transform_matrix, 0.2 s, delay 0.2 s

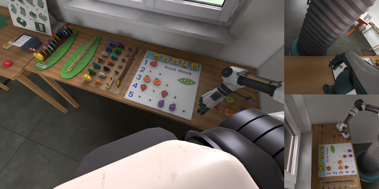R 196 -460 817, 0 0 -100, -17 98 0, 48, tips 15 15 125, 24 78 125, 6 79 125, -10 40 66, -22 39 59. Base. Camera 54 -30 1497, 46 -18 -87, -36 -93 0
matrix: -0.985 -0.174 -0.001 0.196 -0.174 0.985 -0.002 -0.460 0.002 -0.002 -1.000 0.817; gripper: 0.048; thumb: 0.015 0.015 0.125; index: 0.024 0.078 0.125; middle: 0.006 0.079 0.125; ring: -0.010 0.040 0.066; little: -0.022 0.039 0.059
base: 0.000 0.000 0.000

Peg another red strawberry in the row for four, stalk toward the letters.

matrix: -0.985 -0.174 -0.002 0.196 -0.174 0.985 -0.002 -0.460 0.002 -0.002 -1.000 0.817; thumb: 0.015 0.015 0.124; index: 0.024 0.078 0.126; little: -0.021 0.039 0.059
base: -0.015 -0.063 0.047
